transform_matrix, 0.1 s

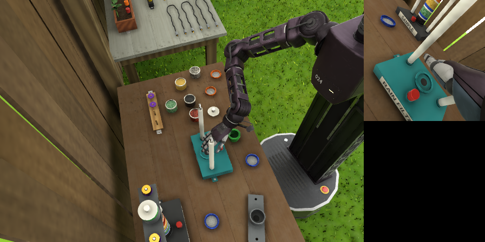R 471 -87 84, 0 0 -100, 99 12 0, 20, tips 49 85 65, 20 112 90, 3 123 92, -14 115 88, -33 101 75. Base. Camera 741 380 1099, -14 -54 -83, -91 40 -10
matrix: -0.118 0.993 -0.003 0.471 0.993 0.118 0.001 -0.087 0.001 -0.003 -1.000 0.084; gripper: 0.020; thumb: 0.049 0.085 0.065; index: 0.020 0.112 0.090; middle: 0.003 0.123 0.092; ring: -0.014 0.115 0.088; little: -0.033 0.101 0.075
base: 0.000 0.000 0.000

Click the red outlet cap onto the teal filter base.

matrix: -0.118 0.993 -0.003 0.471 0.993 0.118 0.000 -0.087 0.001 -0.003 -1.000 0.084; gripper: 0.000; thumb: 0.036 0.056 0.075; index: 0.014 0.046 0.106; middle: 0.004 0.039 0.078; ring: -0.010 0.042 0.085; little: -0.025 0.052 0.084
